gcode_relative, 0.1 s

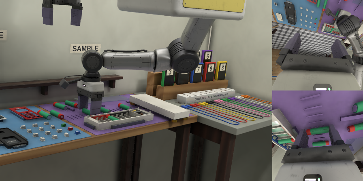R 436 -95 26, 0 0 -100, 100 -8 0, 64. L 420 51 333, 0 0 -100, 0 -100 0, 94. Base. Camera -563 778 405, 65 -73 -22, -73 -68 9

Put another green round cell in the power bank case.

T1 G91 G1 X0.0 Y0.0 Z6.0 A0.0 B0.0 C0.0 S53.9
